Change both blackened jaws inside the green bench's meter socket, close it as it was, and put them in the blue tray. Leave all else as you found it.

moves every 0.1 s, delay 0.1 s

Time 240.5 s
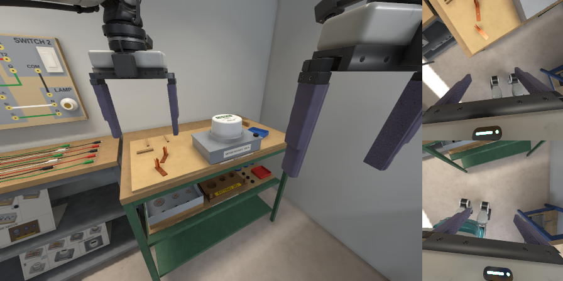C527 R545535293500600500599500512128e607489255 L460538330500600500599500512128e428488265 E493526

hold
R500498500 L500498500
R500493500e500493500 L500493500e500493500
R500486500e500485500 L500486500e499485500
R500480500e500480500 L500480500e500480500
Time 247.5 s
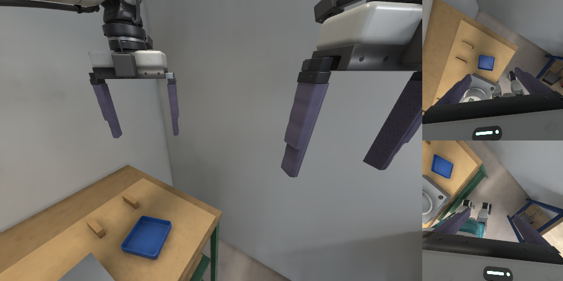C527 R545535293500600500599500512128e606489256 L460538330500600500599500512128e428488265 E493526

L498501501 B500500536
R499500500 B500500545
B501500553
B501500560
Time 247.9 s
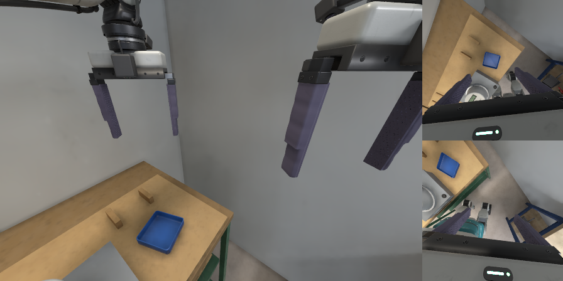C527 R545535293500600500599500512128e606489256 L460538330500600500599500512128e427488265 E493526

L499500500 B500500567
B500500572
R499500500 B500500576
B500500578
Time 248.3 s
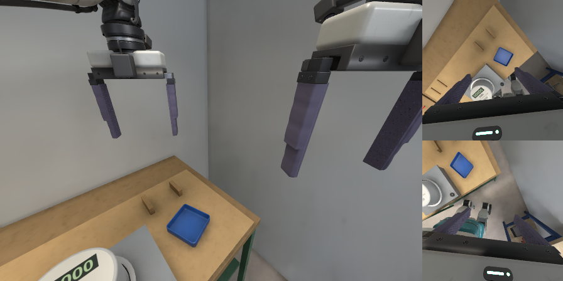C527 R545535293500600500599500512128e605489259 L459538330500600500599500512128e426488262 E493526

B500500580
B500500580
B500500578
B500500575
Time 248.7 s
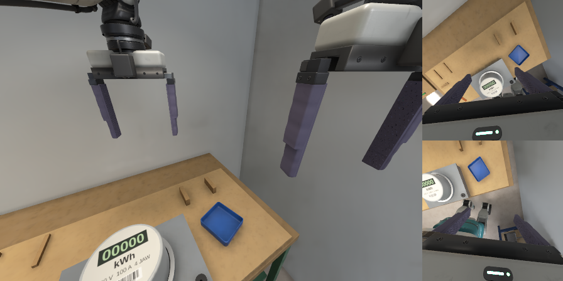C527 R545535293500600500599500512128e605489259 L459538330500600500599500512128e426488262 E493526

B500500572
B500500566
B500500559
B500500552
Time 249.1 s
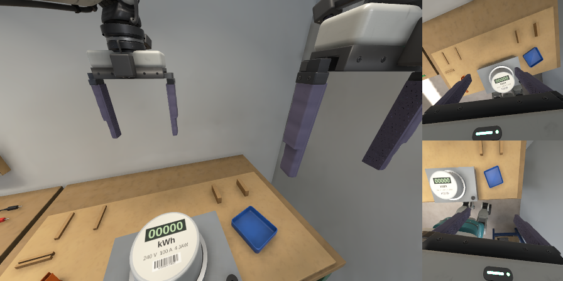C527 R545535293500600500599500512128e606489256 L459538330500600500599500512128e427488264 E493526

L501500500 B500500544
R501500499 B500500535
L501500500 B500500525
B500500514
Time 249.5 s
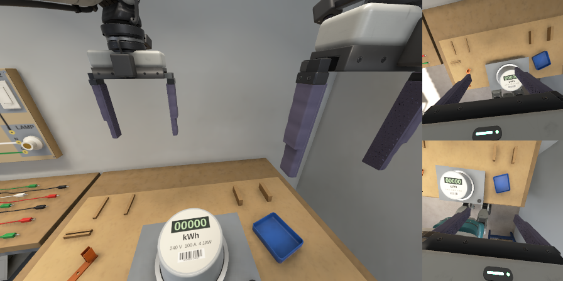C527 R545535293500600500599500512128e606489256 L460538330500600500599500512128e427488264 E493526

R501500500 L502500500
hold
hold
L499500500
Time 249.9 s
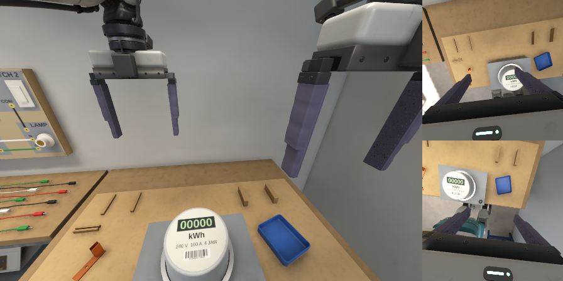C527 R545535293500600500599500512128e606489255 L460538330500600500599500512128e428488265 E493526

hold
hold
hold
E501504
E505524
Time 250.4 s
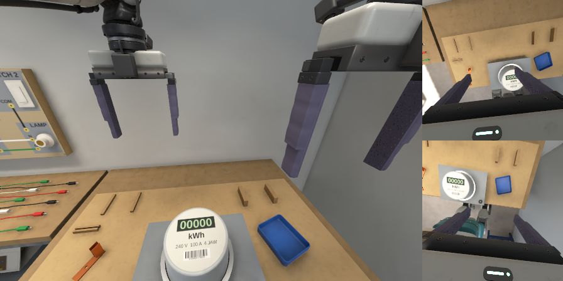C527 R545535293500600500599500512128e607489255 L460538330500600500599500512128e428488265 E493526

E512555
E518586
E521601
E520596
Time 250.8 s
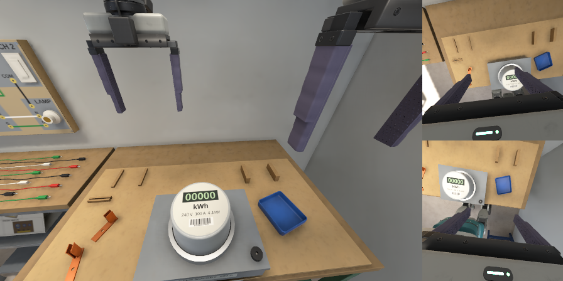C541 R548529292500600500600500507128e608483251 L465532333500600500600500507128e430483269 E496540

E514570
hold
hold
hold
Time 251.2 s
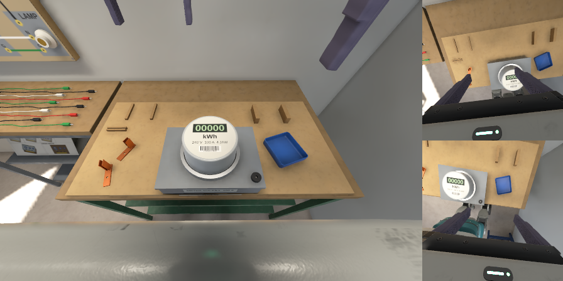C558 R552523292500600500600500501128e609477248 L471526338500600500600500501128e432477277 E500557

hold
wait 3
L501500500
L504502500500500498500
L508505499499499495500
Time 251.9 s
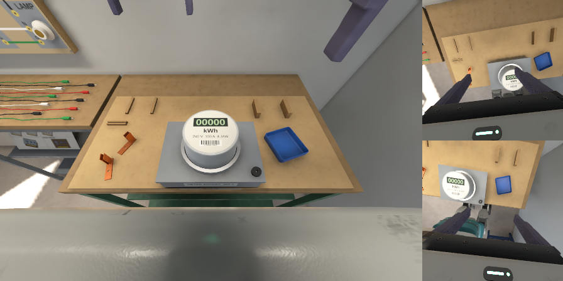C558 R552523292500600500600500501128e609477248 L472526339500600500600500501128e432477277 E500557

L513507498498499492500
L519508497497498490500
L526509495495497487500e493505504
L531509493494496483500e490506504
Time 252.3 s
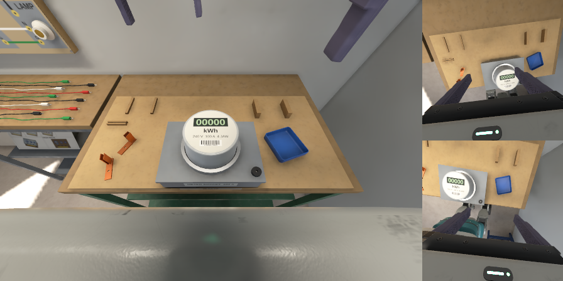C558 R552523292500600500600500501128e609477248 L479530337513599497599487504128e429479279 E500557

L535507491493495480500e486508505
L539503489491493478500e483510506
L542498488488491476500e482512507
L544491488485489473500e480514507
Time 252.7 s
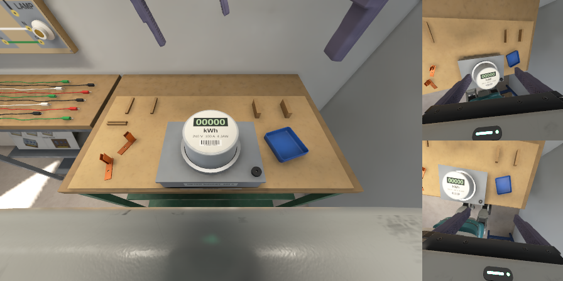C558 R552523292500600500600500501128e609477248 L497532333548587487587455519128e422483281 E500557

L543483489482486471500e478516506
L540474491479484471500e476518505
L535467494475482471500e475519505
L529461500471480470500e474521504
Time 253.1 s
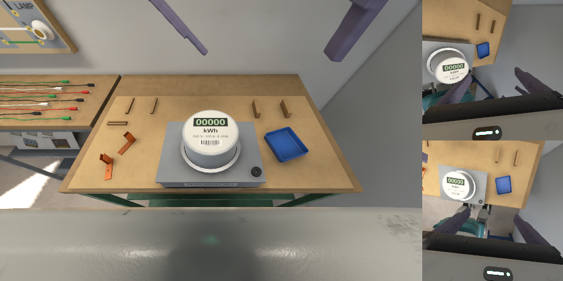C558 R552523292500600500600500501128e609477248 L513523329579558481559436548128e413490283 E500557

L519457509466479470500e473523502
L508456517462478471500e472524500
L498460526458478473500e472525498
L487468533454478474500e472527497
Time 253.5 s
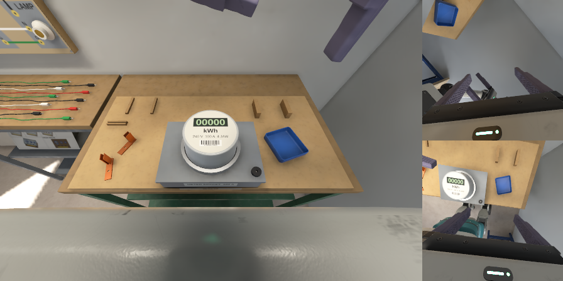C558 R552523292500600500600500501128e609477248 L519503336600505496505465594128e401500283 E500557

L477480539450479476500e471528494
L470496541447480478500e472528492
L465514539445482479500e473528489
L463532533443483481500e473528486
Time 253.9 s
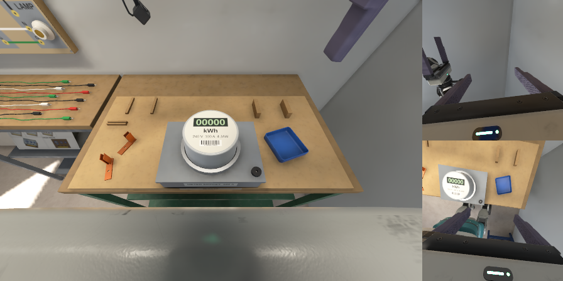C558 R552523292500600500600500501128e609477248 L509500351594483529478535591128e389512279 E500557

L464548523441486484500
L468562508440488486500
L473572492440490488500e478526481
L481573479442492492500e484516483
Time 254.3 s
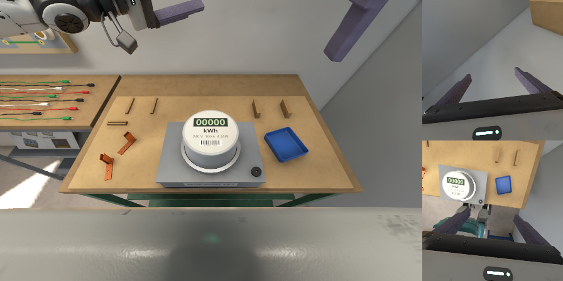C558 R552523292500600500600500501128e609477248 L494522358582501557483596523128e379523271 E500557

L492561474450493499500e494503492
L500546476459494506500e503495503
L501534478466494510500e508490509
L497530477469493511500e510487510
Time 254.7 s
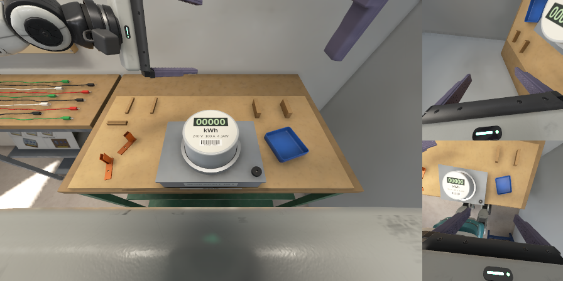C558 R552523292500600500600500501128e609477248 L491546347576541551485587453128e378522271 E500557

L492526474472491512500e510487509
L488523472474491514500e511486509
L486519470476491514500e511486508
L483515469478490514500e510488507
